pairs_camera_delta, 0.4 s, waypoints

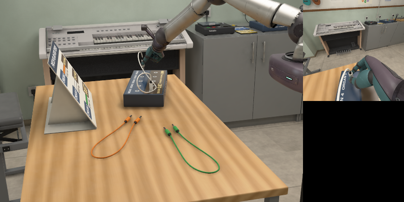R -35 -189 2027, -57 68 47, 35 -32 88, 1, tips 15 37 125, 17 59 126, 7 45 63, -10 43 56, -22 42 51. Base. Camera 615, -3 -94 -34

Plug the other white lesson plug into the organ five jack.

position x=+0 y=-4 z=+0 rotation rx=-3.1 ry=-0.8 rz=+2.0 grip=-1 thumb thumb_x=+4 thumb_y=+18 thumb_z=-6 index index_x=+2 index_y=-17 index_z=-7 middle middle_x=+0 middle_y=+0 middle_z=+0 ring ring_x=+0 ring_y=+0 ring_z=+0 little little_x=+0 little_y=+0 little_z=+0 | base forward=+0 left=+0 turn_left=+0.0
